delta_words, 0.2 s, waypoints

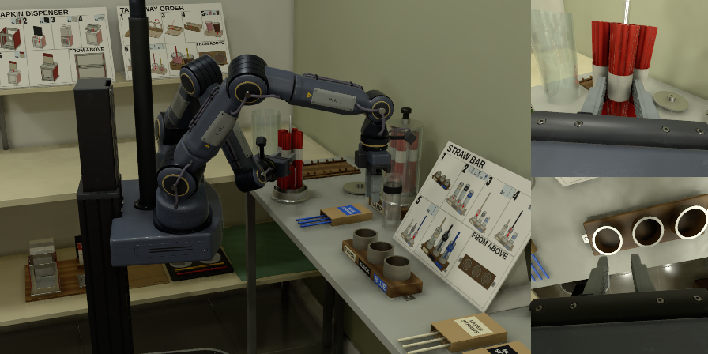R 262 620 1626, 1 100 0, 19 0 -98, 30. L 59 655 2048, 46 0 89, 89 0 -46, 35. Base. Camera 799, 0 33 94, 100 0 0

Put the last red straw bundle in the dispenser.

R right 0 tipaway 0 L right 0 tipaway 0 open 13 B500500500
